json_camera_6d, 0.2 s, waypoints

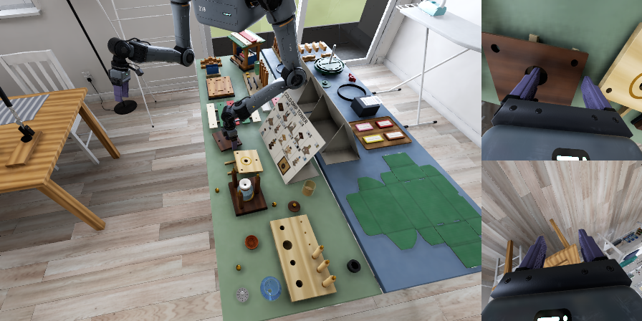R -556 -299 1038, -22 83 51, 4 53 -85, 64. L -54 -107 1297, 4 62 78, 42 70 -58, 81. Base. Camera 974, -3 -62 -78
{"right": {"position": [-0.556, -0.299, 1.038], "rotation": [0.974, 0.167, 0.152, 0.042, 0.527, -0.849], "gripper": 0.064}, "left": {"position": [-0.054, -0.107, 1.297], "rotation": [0.907, -0.350, 0.236, 0.420, 0.699, -0.579], "gripper": 0.081}, "base": [0.000, 0.000, 0.000]}

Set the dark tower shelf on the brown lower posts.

{"right": {"position": [-0.555, -0.299, 1.039], "rotation": [0.974, 0.167, 0.152, 0.042, 0.527, -0.849], "gripper": 0.064}, "left": {"position": [-0.054, -0.105, 1.299], "rotation": [0.913, -0.337, 0.229, 0.406, 0.707, -0.579], "gripper": 0.081}, "base": [0.000, 0.000, 0.000]}
